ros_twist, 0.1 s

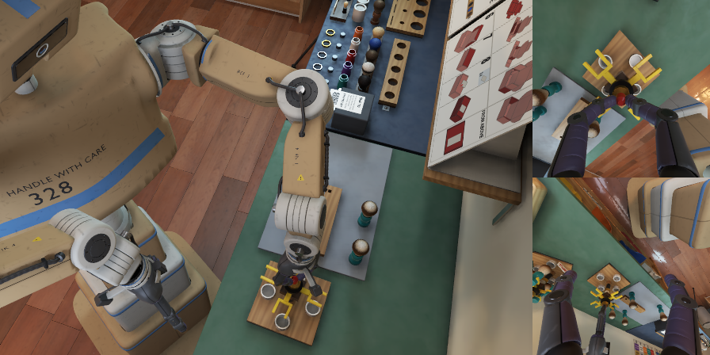R 325 1 273, 6 21 -98, -97 25 0, 126, tips 0 -74 146, 0 74 147. L 450 243 172, 0 0 -100, -28 -96 0, 9, tips 0 13 145, 0 -13 145. Base. Camera 661 -63 1151, -39 38 -84, 66 75 2

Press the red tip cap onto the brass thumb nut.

right_twist: {linear: {x: 0.000, y: 0.000, z: 0.000}, angular: {x: 0.00, y: 0.00, z: 0.00}}
right_gripper: {position: 0.126}
right_thumb: {thumb_x: 0.000, thumb_y: 0.000, thumb_z: 0.000}
right_index: {index_x: 0.000, index_y: 0.000, index_z: 0.000}
left_twist: {linear: {x: 0.000, y: -0.007, z: 0.007}, angular: {x: 0.00, y: 0.00, z: 0.00}}
left_gripper: {position: 0.000}
left_thumb: {thumb_x: 0.000, thumb_y: 0.120, thumb_z: 0.040}
left_index: {index_x: 0.000, index_y: -0.170, index_z: 0.080}
cmd_vel: {linear: {x: 0.000, y: 0.000}, angular: {z: 0.00}}
